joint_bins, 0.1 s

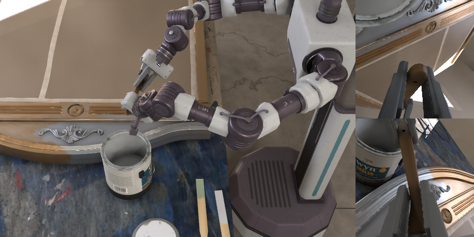R joints 73 16 -61 87 -47 -29 -142, 685 107 271, 60 63 -49, 74 -22 63, 18. L joints 91 40 -78 68 -60 13 7, 716 193 264, 44 -55 -71, 74 -22 63, 21. Torso joints 690. Camera 571 1236 1462, -2 -64 -77, -100 1 2

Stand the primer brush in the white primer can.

128 128 128 128 128 128 128 102 128 128 128 128 128 128 128 0 128
